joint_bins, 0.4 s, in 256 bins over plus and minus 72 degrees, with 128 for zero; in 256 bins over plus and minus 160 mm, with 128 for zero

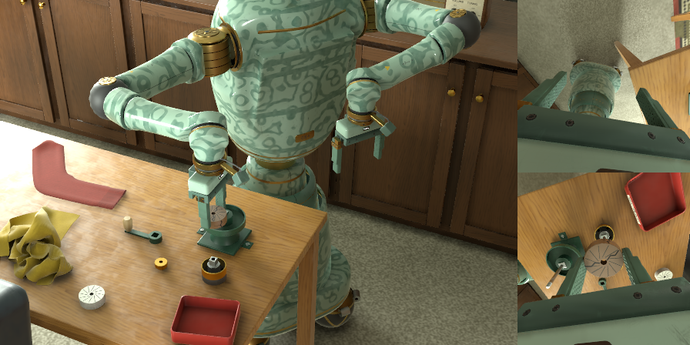R joints 107 75 -90 103 132 -117 33, 465 -424 189, 0 1 -100, 57 -82 -1, 56. L joints 114 12 -105 110 125 -89 121, 397 1 139, -1 0 -100, 0 -100 0, 110. Torso joints 260. Camera 1687 -980 1268, -71 39 -59, 49 87 -1

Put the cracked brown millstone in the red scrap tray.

115 108 132 81 115 141 93 101 128 128 128 128 128 128 128 255 128
